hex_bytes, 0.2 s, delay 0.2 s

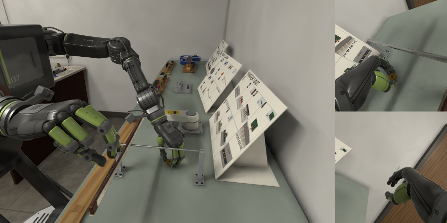R -97 200 269, 70 69 -18, 67 -72 -18, 20, tips 15 29 124, 23 64 125, 7 65 125, -10 40 66, -22 39 59. L 10 451 572, 0 100 1, -79 0 62, 17, tips 15 -32 124, 23 -63 125, 6 -65 125, -10 -40 64, -21 -40 58. Base. Camera 470, 1 42 91, 100 -1 0

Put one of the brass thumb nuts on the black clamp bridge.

800800800800800800CA48008008008008008008008008008008008008008008007A889F62B802803678FAE8008008008008008008008008008018017EA7FB7FF7EC800800800
